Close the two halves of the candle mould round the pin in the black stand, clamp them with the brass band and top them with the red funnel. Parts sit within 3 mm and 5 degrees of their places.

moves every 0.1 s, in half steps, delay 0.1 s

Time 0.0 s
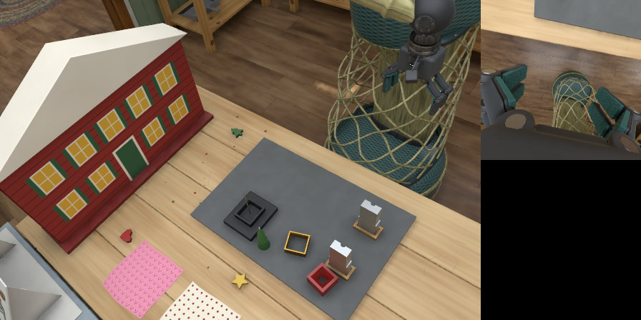C551 R572687434500600500432500573112e477599500

hold
B505500500
B518500500
B531500501
B538500501
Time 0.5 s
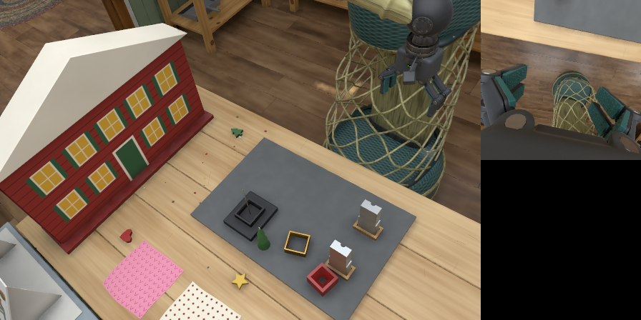C551 R568687429499600500432500573112e472599495

B538500500
B529500500
B515500501
hold
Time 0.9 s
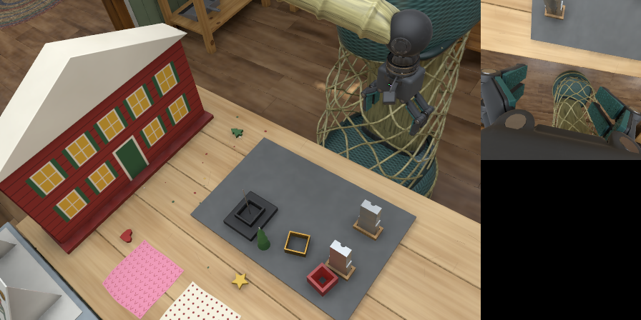C551 R558688420500600500432500573112e463599487

hold
hold
hold
hold
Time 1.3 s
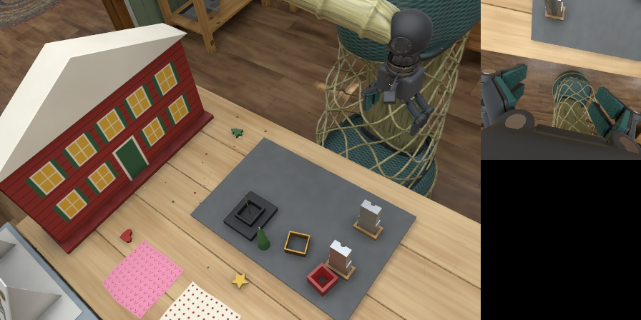C551 R558688420500600500432500573112e463599486

hold
R492510482500500500460
R483524459500500500460
R472536437500496500460
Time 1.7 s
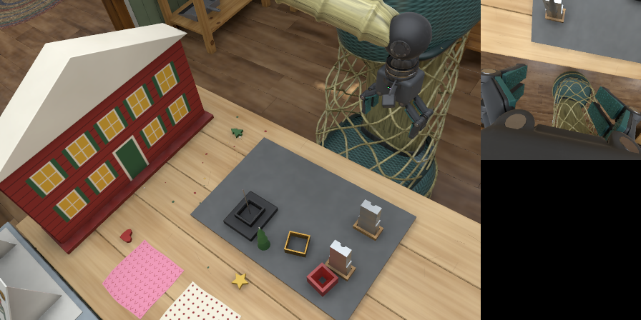C551 R557690416500600500432500573102e463601485

R467542422500492500466
R464546416500490500500
R462548415497490500500
R464546416497490500500
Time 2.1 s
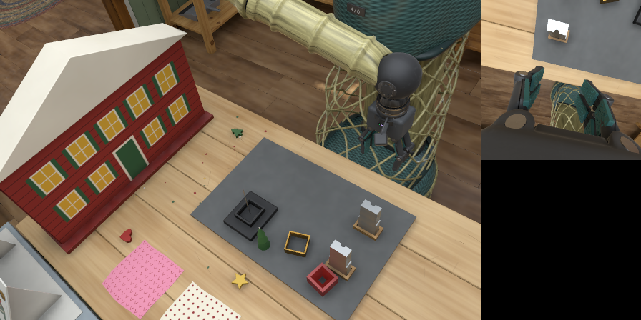C551 R549700398500600501427500568069e465612479

R465544420497492500500
R471538433497494500500
R477528446
R483518464
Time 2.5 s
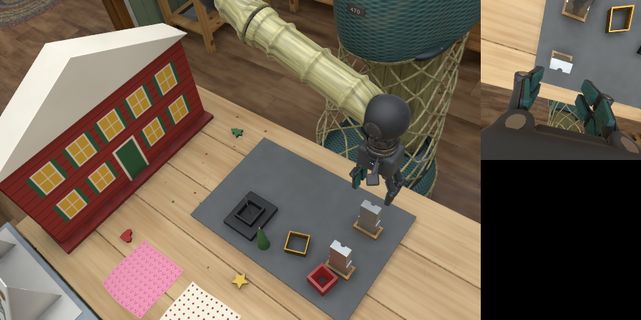C551 R542708383500600501424500565069e469621474

R491510479
R495506488
R497504492
R498502496
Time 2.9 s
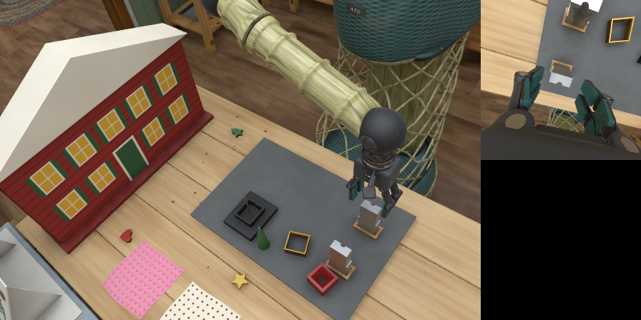C551 R541710380500600500424500565069e470623473

R500502497500498500500
hold
R500500500500500500500
hold
hold
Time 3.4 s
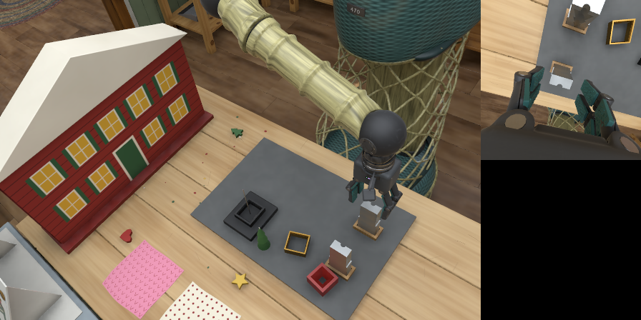C551 R540710379500600500423500564069e470624472

R500512500500500500486
R500526500
R500538500500502500500
R501540498
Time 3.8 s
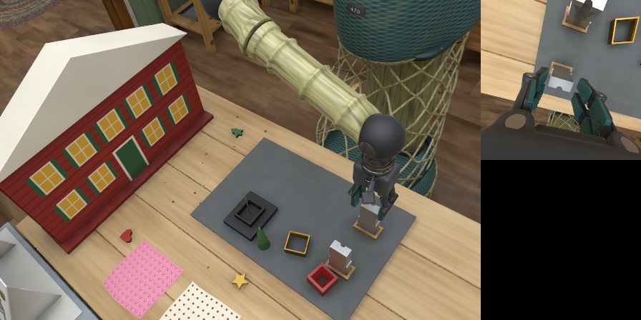C551 R540716379500600500424500565055e470626472

R502536501
R502528501
R500516500
R500508500500500500460
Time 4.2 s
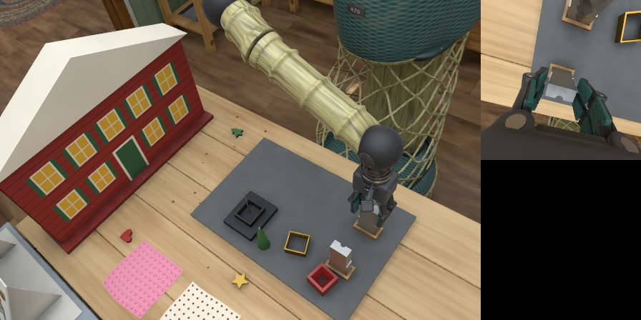C551 R540722379500600500424500565055e470630471

R500504500500500500460
R500504500500500500460
R500502500500500500460
R500502500500500500490
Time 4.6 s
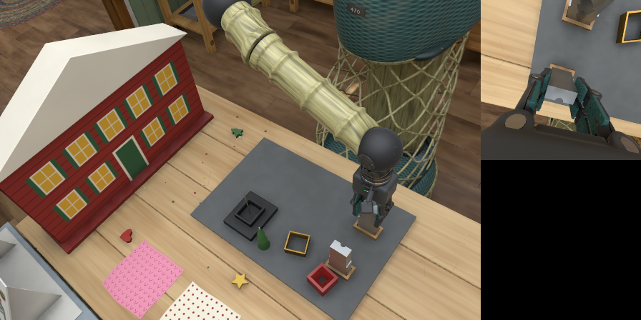C551 R541722379500600500424500565043e470630471

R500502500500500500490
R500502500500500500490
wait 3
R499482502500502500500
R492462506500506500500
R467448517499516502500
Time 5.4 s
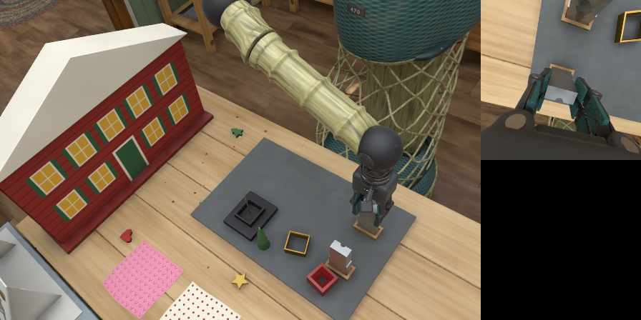C551 R540719380500600500425500566043e469628472

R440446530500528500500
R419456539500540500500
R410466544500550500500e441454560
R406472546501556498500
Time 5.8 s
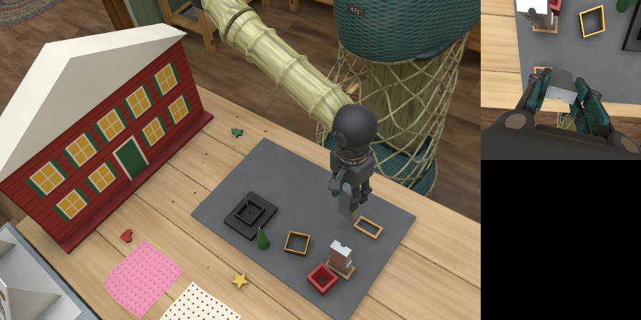C551 R524709388500600499448501585043e457618483

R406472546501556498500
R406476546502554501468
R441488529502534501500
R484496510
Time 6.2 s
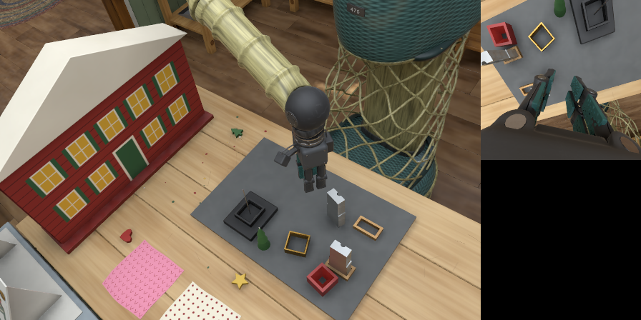C551 R506704396500600499481501598014e447612495

hold
R501500498500500500540
R510504495500492500540
R526508488500478500540
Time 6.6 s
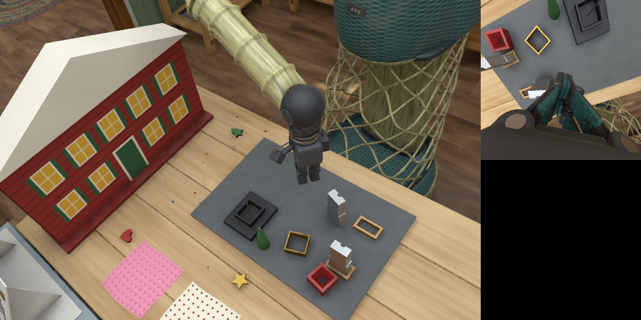C551 R506705396500600499480501598010e447613495

R538512480500468500540
R542514478502464501533
R540514481502468501500
R538514480500474500500
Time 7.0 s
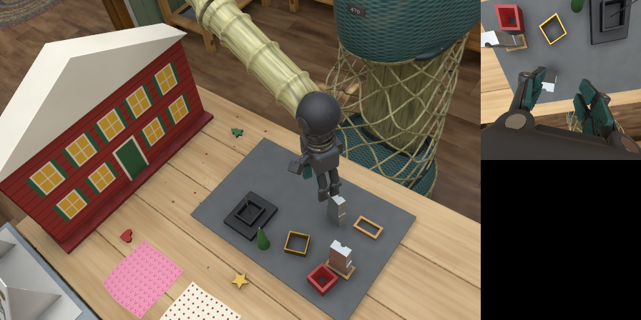C551 R515708392500600500456500590068e452617488

R534512482500484500500
R526508488
R516504493
R508502497
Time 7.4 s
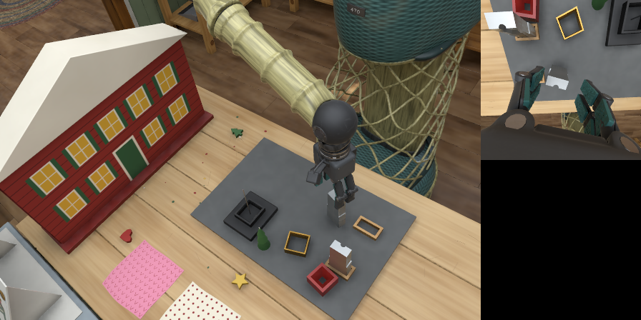C551 R521710389499600500450499587068e456619484

R505502497
hold
R503500500
hold
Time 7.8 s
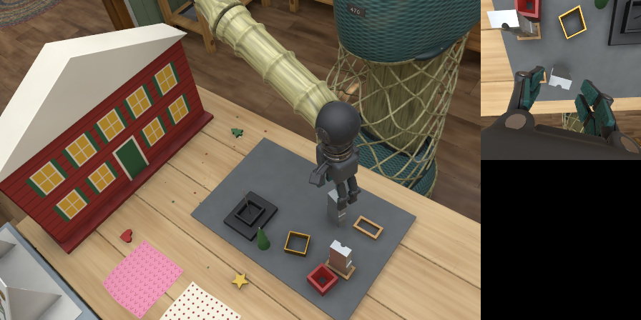C551 R521710388500600500450500587068e457619483

hold
R500514500500500500487
R503528500
R503538500
R501542498498500499500
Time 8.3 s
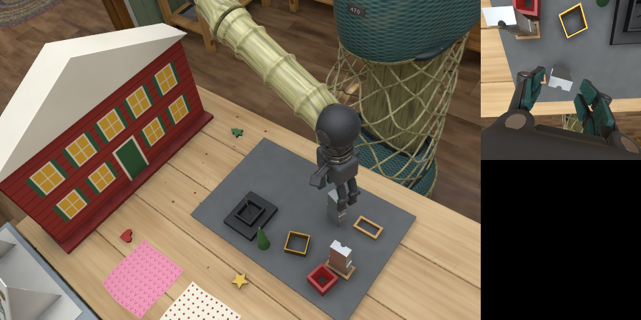C551 R522714388500600500450500587055e457622482

R500538500
R502528501
R502516501
R500508500500500500460
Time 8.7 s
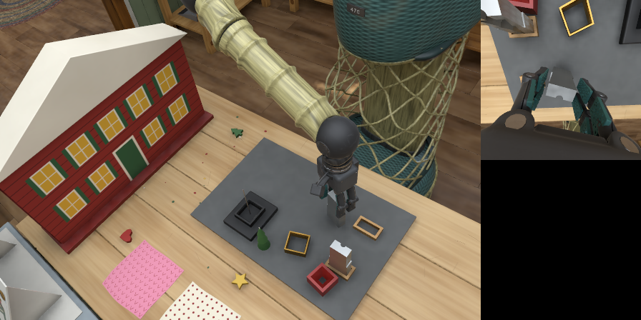C551 R522722388500600500450500587055e456626482

R498504499500500500460
R500504500500500500460
R500502500500500500460
R500502500500500500490
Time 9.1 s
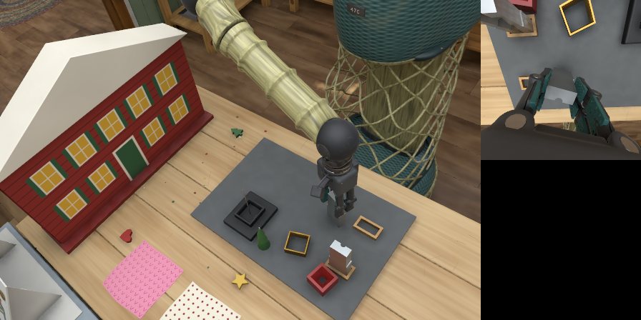C551 R522722388500600500450500587043e456626482

R500502500500500500490
R500502500502500501490
hold
hold
hold
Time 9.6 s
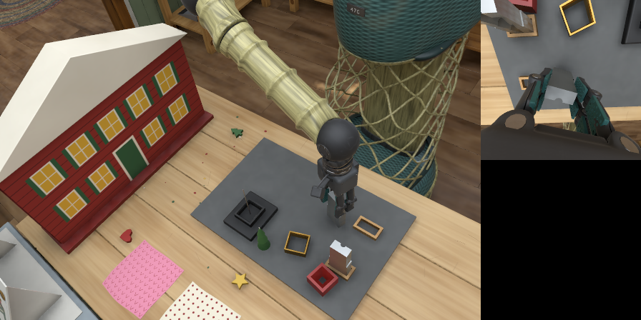C551 R522722388500600500450500587043e457626481

R499484502
R493466505500504500500
R474450512500516500500
R452444525500528500500
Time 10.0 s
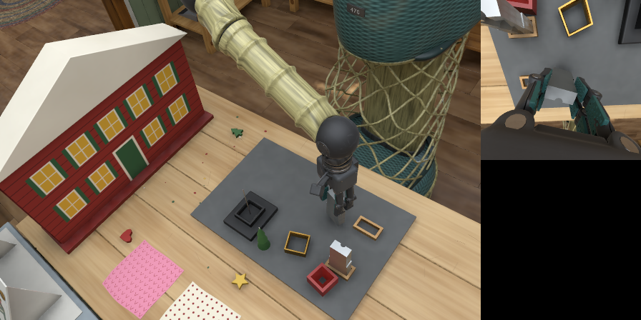C551 R520718389500600500452500588043e455622484

R433448535500538500500
R419458539500546500500
R414464542500550500500
R414466542500552500500
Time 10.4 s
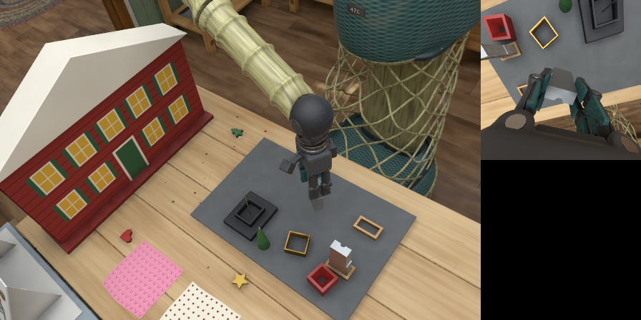C551 R505708396500600499482501598043e445614497

R414466542500552500500
R414466542502550501500
R414468539502550501500
R412474535500548500500
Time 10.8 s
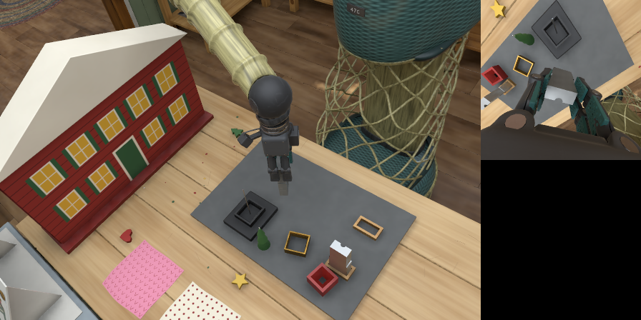C551 R486701406500600499521501598043e436607512

R412486522500546500500
R417500508500544500500
R431522486500538500500
R445538466500532500500
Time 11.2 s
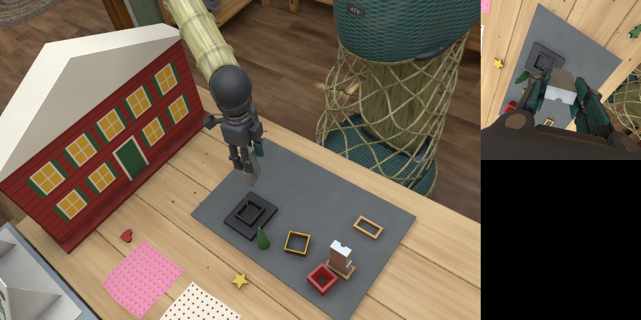C551 R467699410500600499553501585043e432607519

R467542459502522501500
R487538463499512502500
R499528470
R503516481499500502500
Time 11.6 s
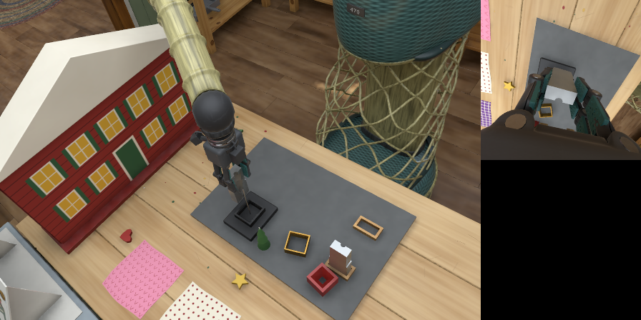C551 R460708402500600499565500576043e433613512

R503508490
R502504494
R503502497
R503500497
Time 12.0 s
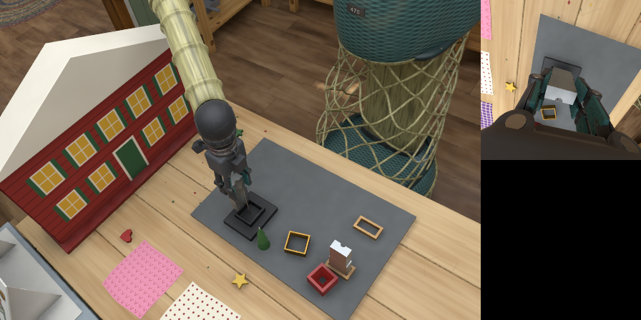C551 R461711399500600499565501576043e434614510

hold
hold
hold
hold
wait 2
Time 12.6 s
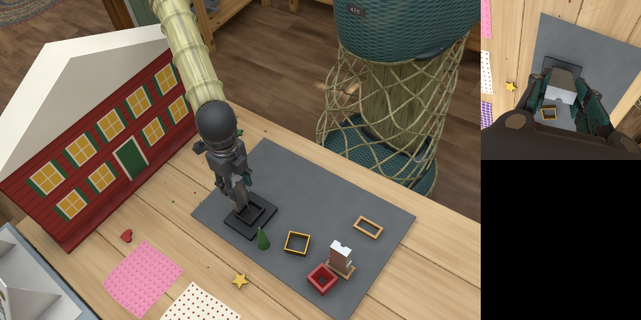C551 R461711399500600499565501576043e434614510

hold
R503496500
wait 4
R504500498
R507502495
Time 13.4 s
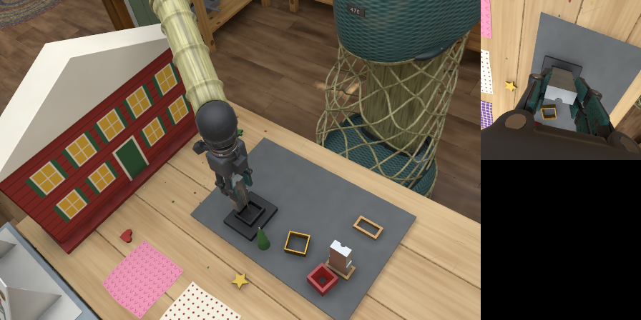C551 R461711399500600499565501576043e435614510

R508504497
R508504497
R507504498
R505504497
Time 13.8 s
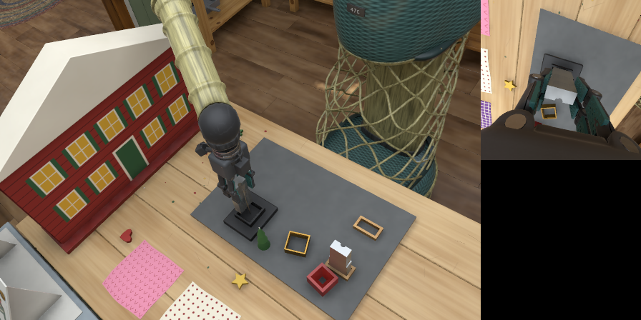C551 R463712398499600499565501576043e435615509

R507506495
R505506497
R503506500
R502508501
